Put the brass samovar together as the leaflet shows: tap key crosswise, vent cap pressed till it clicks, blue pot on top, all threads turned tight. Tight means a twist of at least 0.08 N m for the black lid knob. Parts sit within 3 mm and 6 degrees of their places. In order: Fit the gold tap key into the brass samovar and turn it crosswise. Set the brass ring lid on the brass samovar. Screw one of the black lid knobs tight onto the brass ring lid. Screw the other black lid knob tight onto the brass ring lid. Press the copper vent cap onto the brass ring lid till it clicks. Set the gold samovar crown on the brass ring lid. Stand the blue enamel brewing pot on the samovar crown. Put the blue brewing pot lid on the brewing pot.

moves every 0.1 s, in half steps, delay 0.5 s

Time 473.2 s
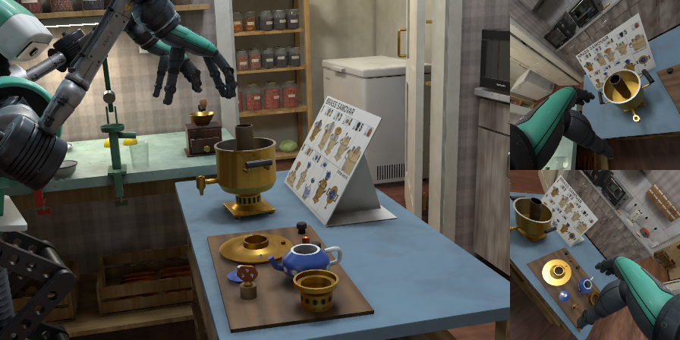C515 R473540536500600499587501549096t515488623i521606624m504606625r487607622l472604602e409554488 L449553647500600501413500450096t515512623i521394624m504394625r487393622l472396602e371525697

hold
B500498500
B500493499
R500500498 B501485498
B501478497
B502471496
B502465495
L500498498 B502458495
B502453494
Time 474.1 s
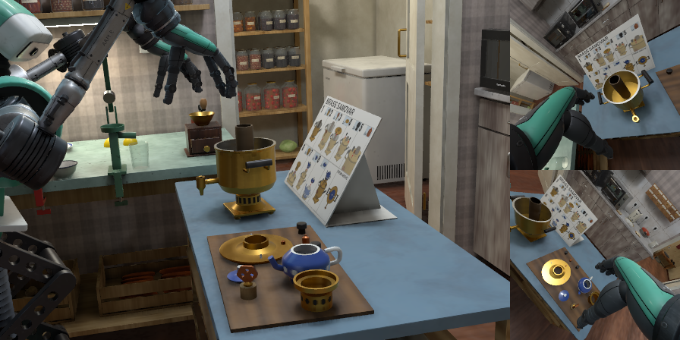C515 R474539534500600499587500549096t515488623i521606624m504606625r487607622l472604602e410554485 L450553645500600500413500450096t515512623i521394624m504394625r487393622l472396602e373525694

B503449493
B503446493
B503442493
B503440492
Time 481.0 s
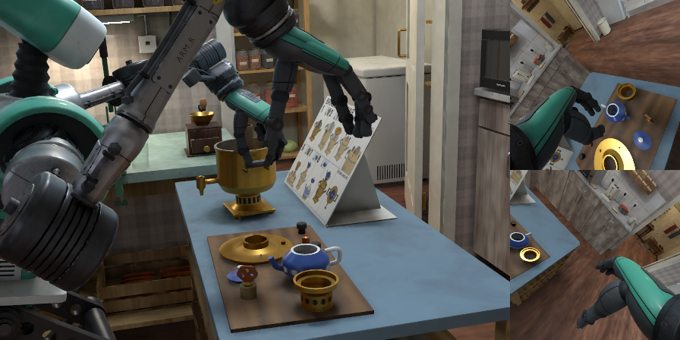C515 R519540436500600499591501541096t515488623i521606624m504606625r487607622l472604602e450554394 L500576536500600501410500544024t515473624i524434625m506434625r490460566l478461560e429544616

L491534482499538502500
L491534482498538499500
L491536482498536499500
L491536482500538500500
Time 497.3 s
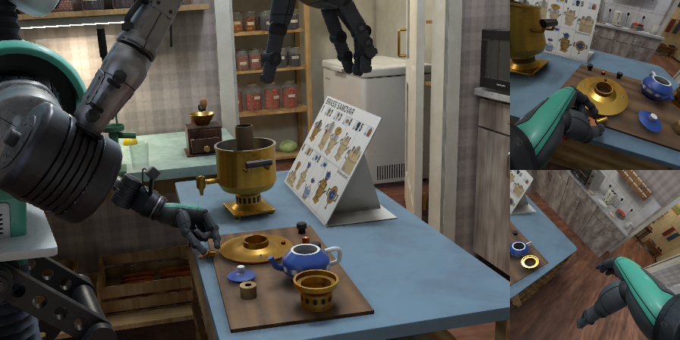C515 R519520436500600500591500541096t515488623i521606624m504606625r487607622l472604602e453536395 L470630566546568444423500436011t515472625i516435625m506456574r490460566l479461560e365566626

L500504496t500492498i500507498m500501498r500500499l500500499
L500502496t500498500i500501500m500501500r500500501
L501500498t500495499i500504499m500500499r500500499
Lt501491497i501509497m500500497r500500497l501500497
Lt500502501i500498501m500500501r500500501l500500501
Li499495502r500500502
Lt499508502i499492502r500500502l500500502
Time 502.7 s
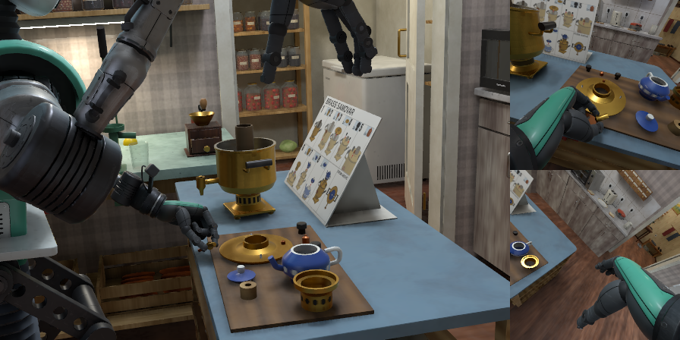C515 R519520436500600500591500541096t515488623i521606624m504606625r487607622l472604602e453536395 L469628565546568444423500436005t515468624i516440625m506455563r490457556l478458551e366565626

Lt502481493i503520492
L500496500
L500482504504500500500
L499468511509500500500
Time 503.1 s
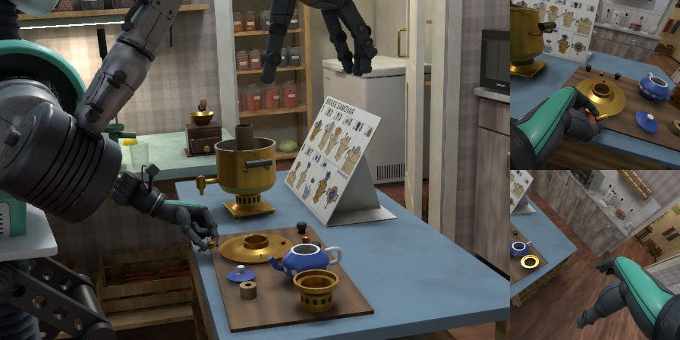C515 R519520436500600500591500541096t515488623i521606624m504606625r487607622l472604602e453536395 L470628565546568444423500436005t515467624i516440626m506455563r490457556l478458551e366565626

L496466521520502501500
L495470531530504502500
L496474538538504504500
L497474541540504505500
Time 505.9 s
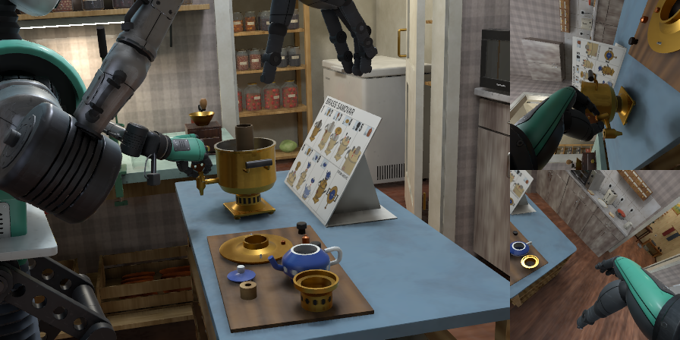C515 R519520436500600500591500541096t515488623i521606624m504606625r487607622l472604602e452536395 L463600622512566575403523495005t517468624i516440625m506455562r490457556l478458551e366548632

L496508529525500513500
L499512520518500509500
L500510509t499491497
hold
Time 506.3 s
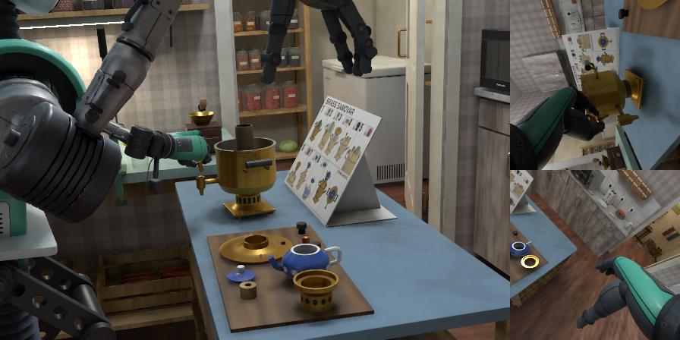C515 R519520436500600500591500541096t515488623i521606624m504606625r487607622l472604602e452536395 L461597633505543590400508501005t518467625i515439626m506455562r490457556l478458551e366548632

hold
hold
hold
Lt499492498i502510497
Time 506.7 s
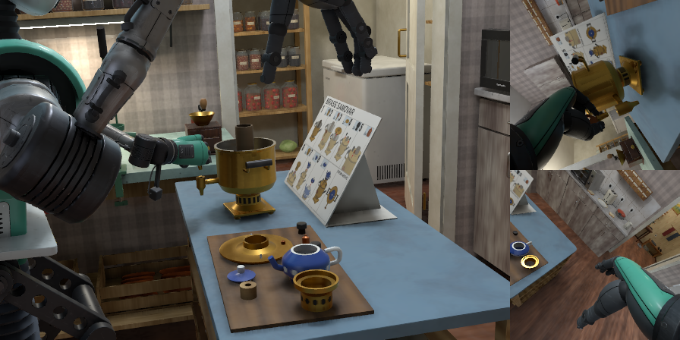C515 R519520436500600500591500541096t515488623i521606624m504606625r487607622l472604602e452536395 L461599636502533594400503502005t517467625i515439626m506455562r490457556l478458551e367550632

hold
hold
L499502502
L499506502
L499510502
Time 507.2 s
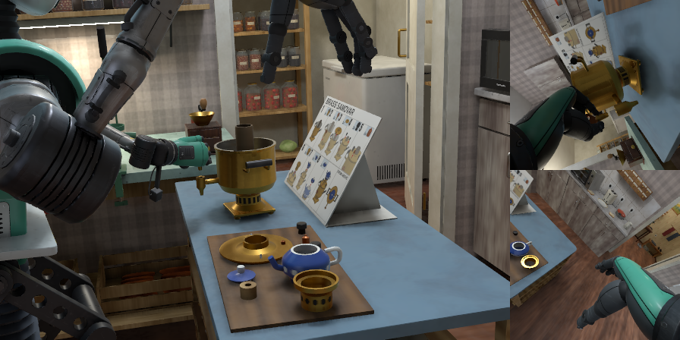C515 R519520436500600500591500541096t515488623i521606624m504606625r487607622l472604602e452536395 L461599636503534594400503502005t517467624i515439626m506455562r490457556l478458551e367550632

L500512500
L500512500
L500510500
L500510500
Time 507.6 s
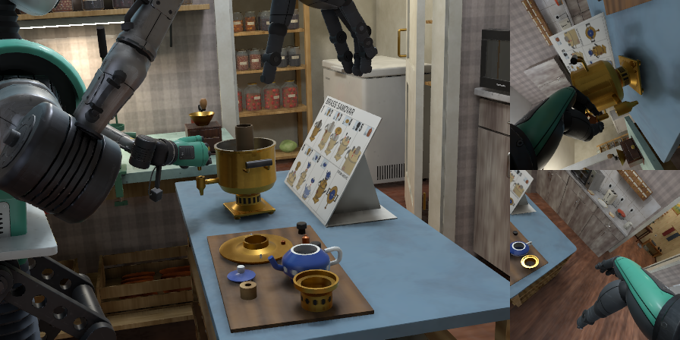C515 R519520436500600500591500541096t515488623i521606624m504606625r487607622l472604602e452536395 L461599636503534594400503502005t516468625i516439626m506455562r490457556l478458551e367550632

L500508500
L500506500
L501506498
L499506497
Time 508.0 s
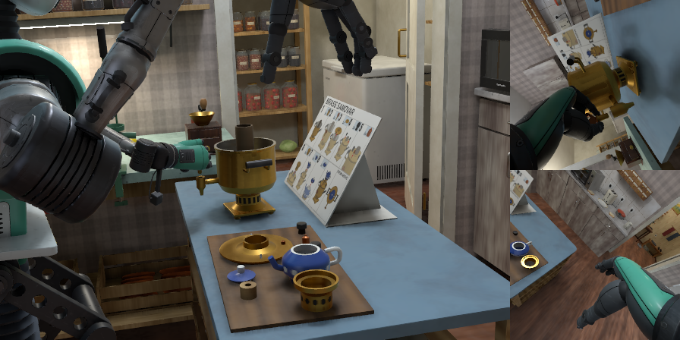C515 R519520436500600500591500541096t515488623i521606624m504606625r487607622l472604602e452536395 L461602637503534594400503502005t516468625i516439626m506455562r490457556l478458551e368551632

L498508499
L499508502
L499498502t502489497i502512496
Li501511496
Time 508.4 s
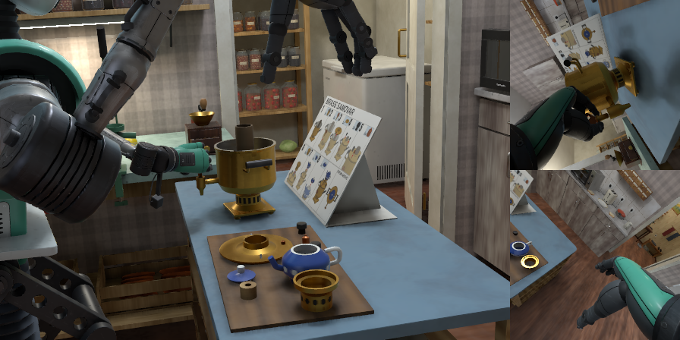C515 R519520436500600500591500541096t515488623i521606624m504606625r487607622l472604602e452536395 L461603637503534594400503502005t516468625i516439626m506455562r490457556l478458551e368552632

Lt502489497i501511497
Li501510497
hold
hold
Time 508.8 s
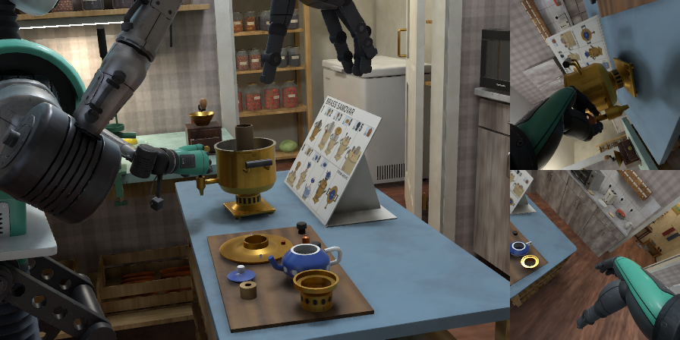C515 R519520436500600500591500541096t515488623i521606624m504606625r487607622l472604602e452536395 L461605636503534594400503502004t514467624i516441625m506455562r490457556l478458551e368552632

L500498504t502491497i501509497
L500500509
L501500507
L501502503
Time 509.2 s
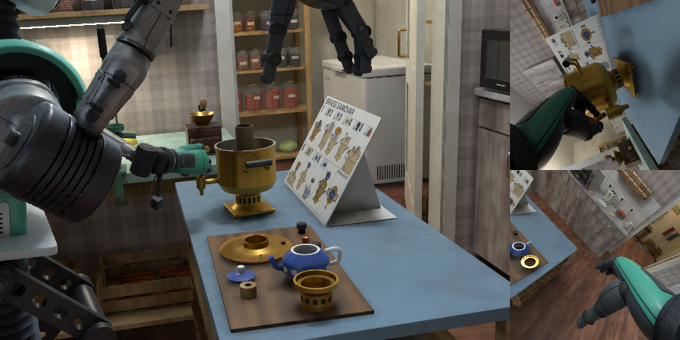C515 R519520436500600500591500541096t515488623i521606624m504606625r487607622l472604602e452536395 L461604636503534594400503502004t515467624i516441625m506455562r490457556l478458551e368552632

L500502500
L500504500
hold
hold
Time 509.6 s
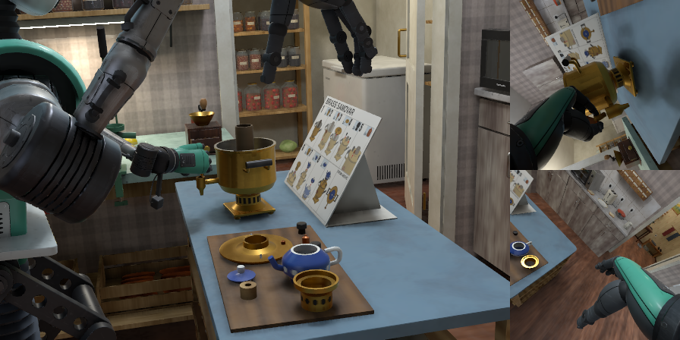C515 R519520436500600500591500541096t515488623i521606624m504606625r487607622l472604602e452536395 L461604638502534594400503502004t515467624i516441625m506455562r490457556l478458551e368551632

hold
hold
Lt502489497i502511496
Lt502487496i502513495
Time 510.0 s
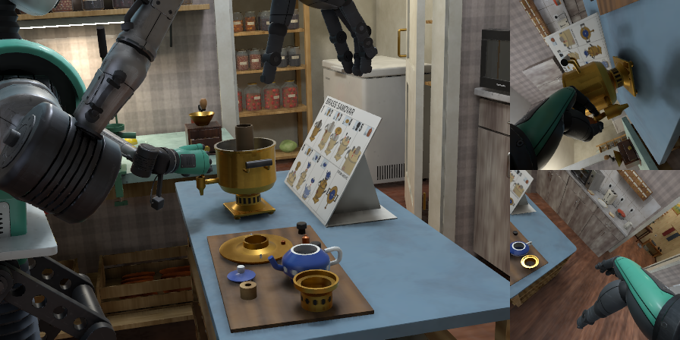C515 R519520436500600500591500541096t515488623i521606624m504606625r487607622l472604602e452536395 L461604638503534594400503502004t515467624i516441625m506455562r490457556l478458551e368552632

Lt502485496i502514495
Lt502483495i503516494
Lt503480493i504519492
L500498500
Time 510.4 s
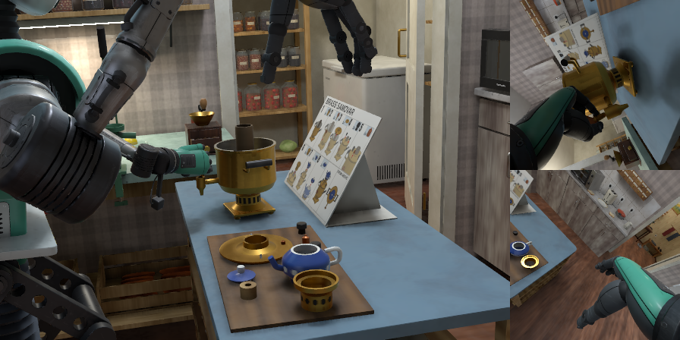C515 R519520436500600500591500541096t515488623i521606624m504606625r487607622l472604602e452536395 L461604638503534594400503502004t515467624i516441625m506455562r490457556l478458551e368552632

L500494500i502519492
L499494502495500504500i500519492
L500494500491498509500t505485495i500516494
L499494497486498513500t504490497i501510497
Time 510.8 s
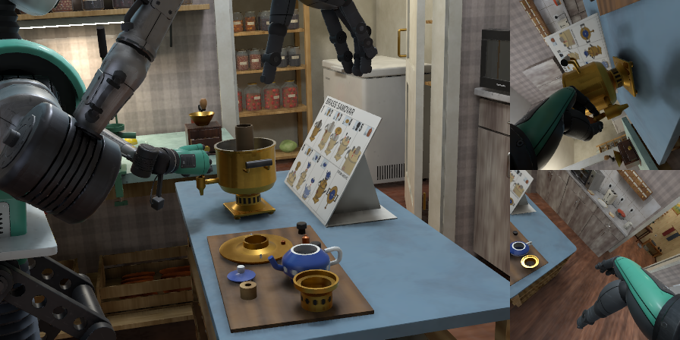C515 R519520436500600500591500541096t515488623i521606624m504606625r487607622l472604602e452536395 L461604638503534594400503502003t515466624i517441625m506455562r490457556l478458551e368552632

L500494496484500517500t503492498i501508498
L502494496483500516500t502491497i502510497
L502494496484500514500t501492498i502509497
L501496498486500513500
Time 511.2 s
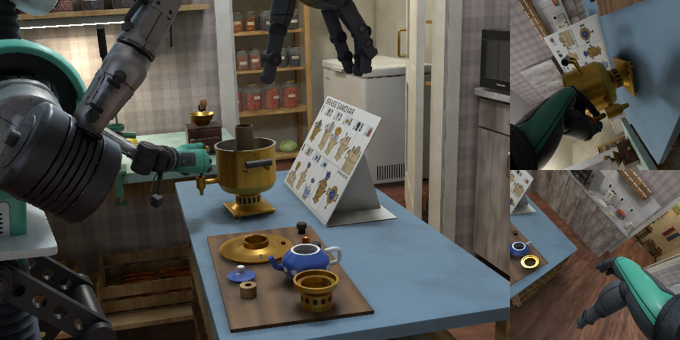C515 R519520436500600500591500541096t515488623i521606624m504606625r487607622l472604602e452536395 L461604638501537593400500501003t514466624i516441625m506455562r490457556l478458551e368551632

L501496498490500511500t500492498i501509497
hold
L500498500497500501500
hold
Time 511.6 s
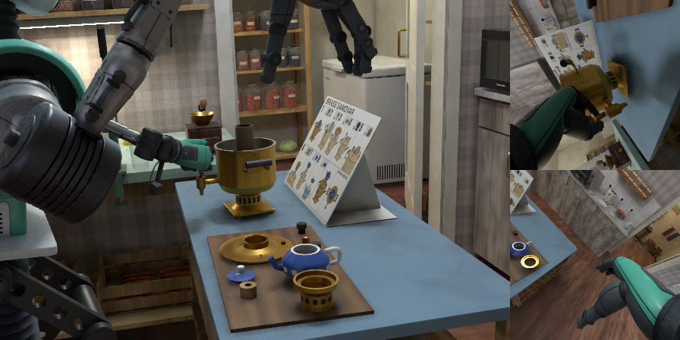C515 R519520436500600500591500541096t515488623i521606624m504606625r487607622l472604602e452536395 L461603637496547588401489502003t516466624i516440626m506455562r490457556l478458551e367548632

hold
hold
L498502499
L497504501
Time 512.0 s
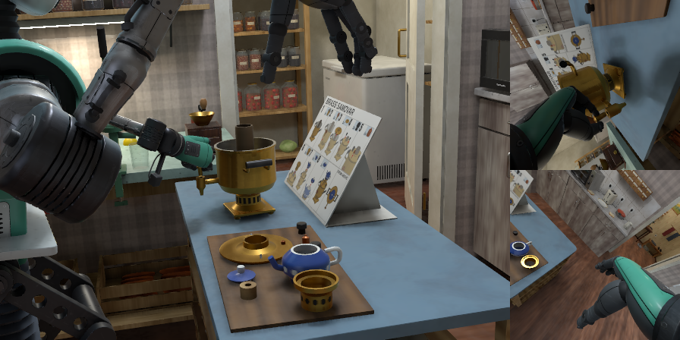C515 R519520436500600500591500541096t515488623i521606624m504606625r487607622l472604602e452536395 L461603636494551586401484502004t516467624i516441625m506455562r490457556l478458551e367547633

L497506501
L499504502
L500502500
L500502500
hold
L500502500
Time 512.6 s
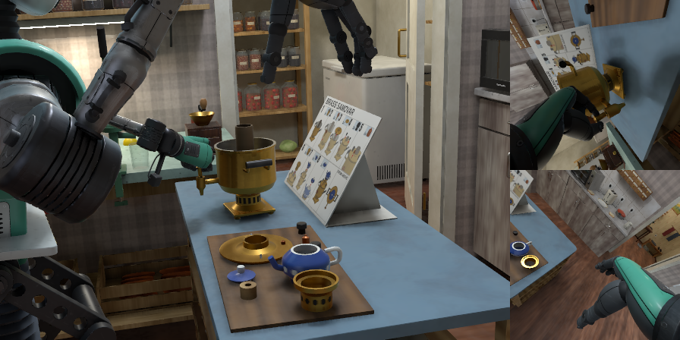C515 R519520436500600500591500541096t515488623i521606624m504606625r487607622l472604602e452536395 L461604636494551586401484503004t516467624i516441625m506455562r490457556l478458551e367547633

L501502498
hold
L500502500
L500504500
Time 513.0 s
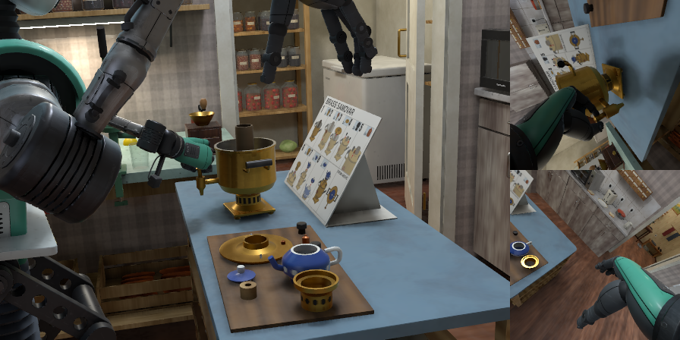C515 R519520436500600500591500541096t515488623i521606624m504606625r487607622l472604602e452536395 L461605637494551586401484502004t516467624i516441625m506455562r490457556l478458551e367548632

L500504500
L500504500
L498504499
L498504499
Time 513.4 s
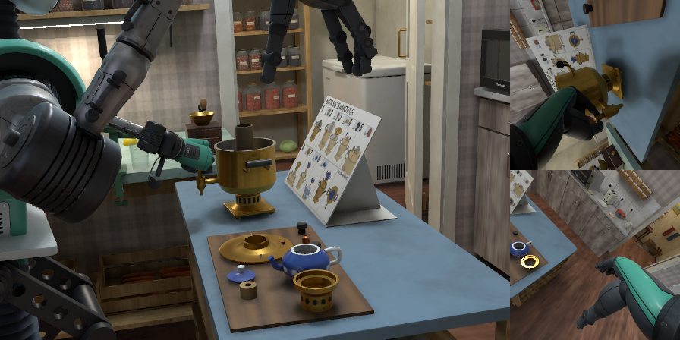C515 R519520436500600500591500541096t515488623i521606624m504606625r487607622l472604602e452536395 L461605636494551586401484502004t516467624i516441625m506455562r490457556l478458551e368548632

L500504500
L500504500
hold
L500502500
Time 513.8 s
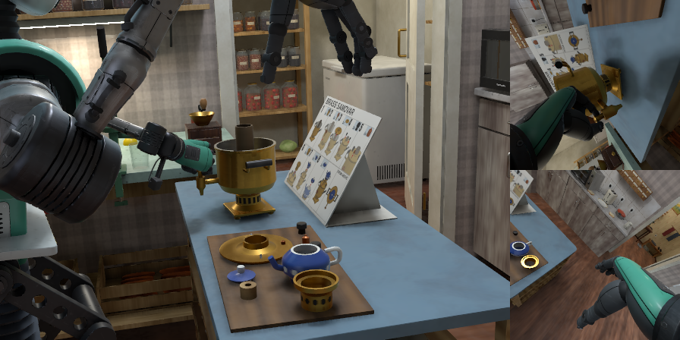C515 R519520436500600500591500541096t515488623i521606624m504606625r487607622l472604602e452536395 L461606636494551586401484502004t516467624i516441625m506455562r490457556l478458551e368548632

hold
hold
L500500500
hold
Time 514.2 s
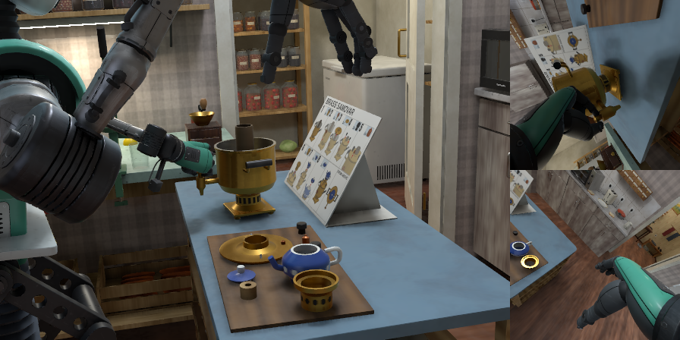C515 R519520436500600500591500541096t515488623i521606624m504606625r487607622l472604602e452536395 L461607636494551586401484503004t516467624i516441625m506455562r490457556l478458551e368549632

hold
hold
hold
hold
L499500502t500494499i500505499
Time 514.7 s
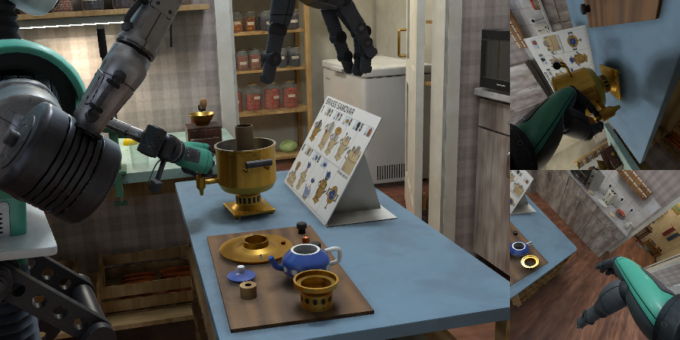C515 R519520436500600500591500541096t515488623i521606624m504606625r487607622l472604602e452536395 L461607636494551586401484502004t516467624i516441625m506455562r490457556l478458551e368549632

Lt500499500i500501500
Lt500501500i500499500
Lt500501500i500499500
Lt500502500i500498500
L500500500t500502500i500497500
Lt500506499i500492500m500501503r500501502l500501502
Li499490500m500501504r500501504l500501503
Lt500503500i499491500m500501508r500503505l501502506
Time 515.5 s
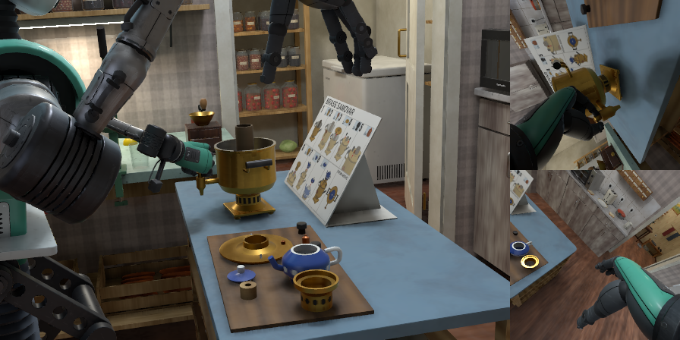C515 R519520436500600500591500541096t515488623i521606624m504606625r487607622l472604602e452536395 L461607636494551586401484503006t515469625i516440625m506455562r490457556l478458551e368549632

Li499496500r500501506l500501504
Li500501500l500500502
Lm500500502r500499503l500500502
Li500503500m500500502r500500502
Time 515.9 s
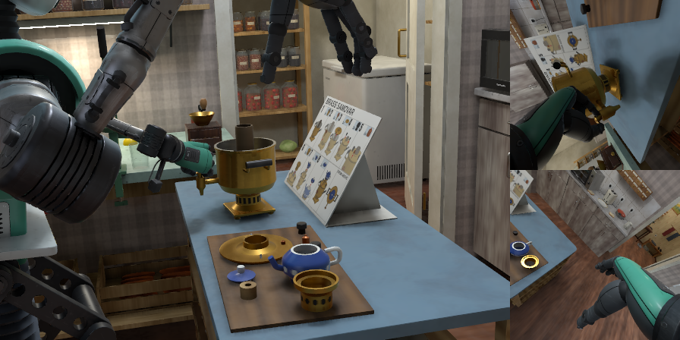C515 R519520436500600500591500541096t515488623i521606624m504606625r487607622l472604602e452536395 L461607636494551586401484502012t516473624i516436625m506456564r490458557l478459552e368549632

Lm500500502r500500502
Lm500500502l500500501
Lm500500502r500501501l500500501
hold
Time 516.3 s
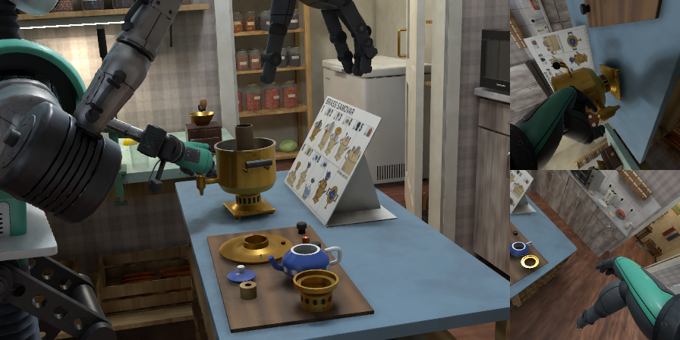C515 R519520436500600500591500541096t515488623i521606624m504606625r487607622l472604602e452536395 L461607636494551586401484503016t515475625i515430625m506457571r490459563l478460556e368549632

hold
L498496486
L499492472l501501501
L499490468497496496500
L500488475493494492500
L498484486488490485500
L497482496484486478500
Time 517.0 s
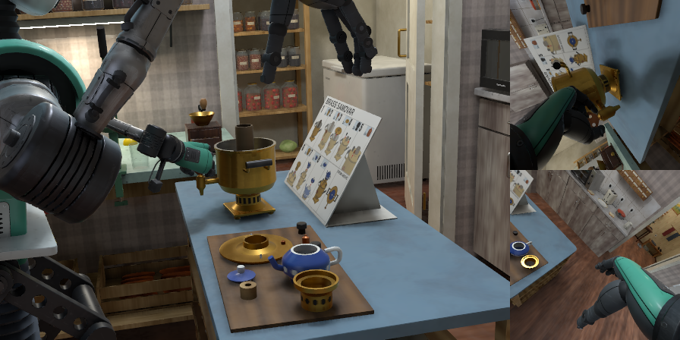C515 R519520436500600500591500541096t515488623i521606624m504606625r487607622l472604602e452536395 L461607636494551586401484502015t515475625i515432625m507457574r490460566l478460559e368549632

L496482500481484476500
L496480498479482475500
L496480498479480475500
L496480500481480476500
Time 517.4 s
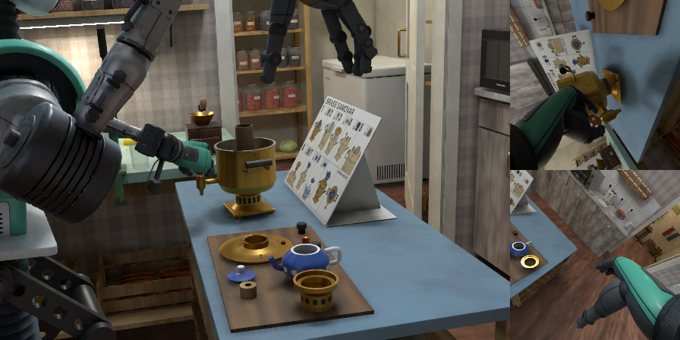C515 R519520436500600500591500541096t515488623i521606624m504606625r487607622l472604602e452536395 L460605630494555584401488500015t515475625i515432625m507457574r490460566l479461560e369549632

L496480500480480478500
L498480499479478480500
L498480499479476480500
L497480501479476480500t500499500
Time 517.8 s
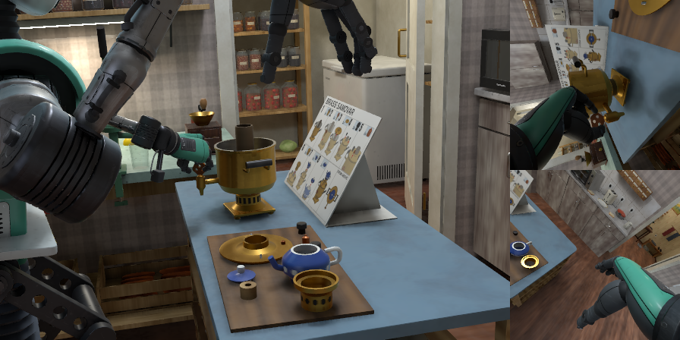C515 R519520436500600500591500541096t515488623i521606624m504606625r487607622l472604602e452536395 L460601629494567574401505488015t515475625i515432625m507457574r490460566l479461560e366547632

L497484505480476483500
L500490509480476483500
L501492512480474483500
L502494514479474484500
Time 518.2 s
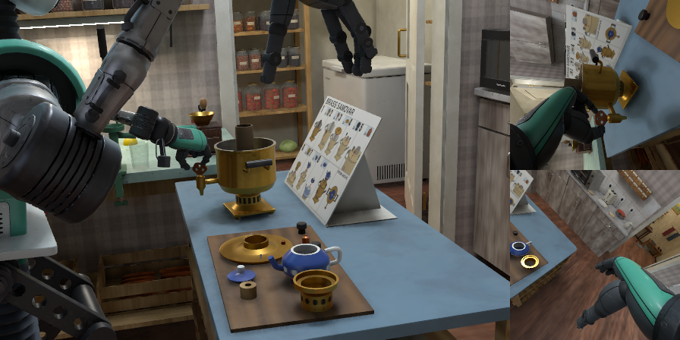C515 R519520436500600500591500541096t515488623i521606624m504606625r487607622l472604602e452536395 L459598629495578562406517471015t515475625i515432625m507457574r490460566l479461560e364546633

L503494515478474486500
L503496515478474486500
L502496514479472489500
L502496514478472491500
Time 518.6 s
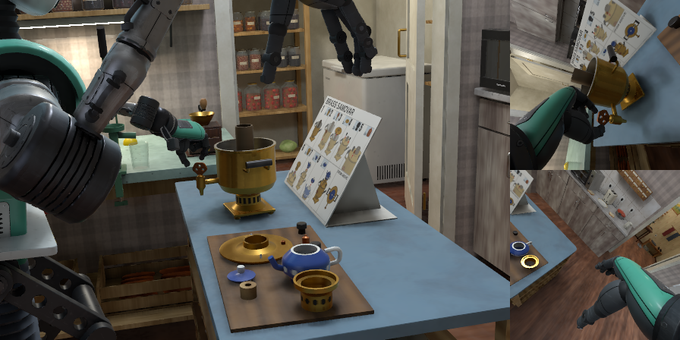C515 R519520436500600500591500541096t515488623i521606624m504606625r487607622l472604602e452536395 L459595630496587548416524451014t515474625i515432625m507457574r490460566l479461560e363545633

L503494515478472491500
L502494517480472492500
L502496517479472493500
L503496515479470493500e512496502
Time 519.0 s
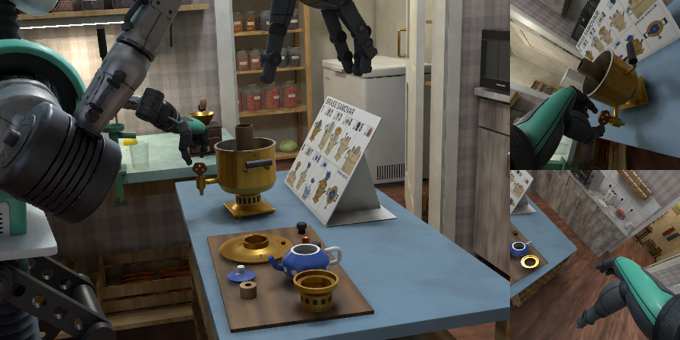C515 R519520436500600500591500541096t515488623i521606624m504606625r487607622l472604602e452536395 L460594632498594533430522432014t515474625i515432625m507457574r490460566l479461560e364545633

L502498514479472496500
L501498512483476498500
L502498510488482498500
L501498507491488500500
